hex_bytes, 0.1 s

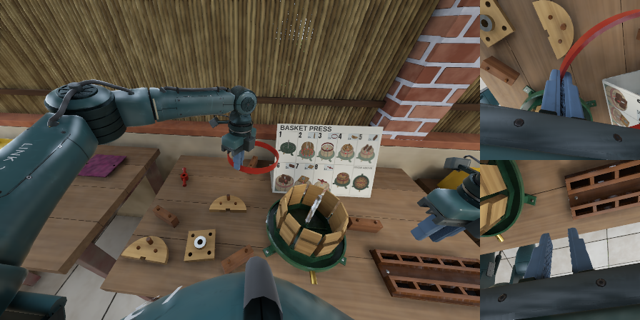R 402 342 160, 0 100 1, 99 0 -10, 22. L -6 353 394, -5 100 -6, 60 8 80, 2. Base. Camera 576, 0 64 77, 100 0 0

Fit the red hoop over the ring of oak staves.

800800800800800800CCD6D180673482082A9C8FEE800800800
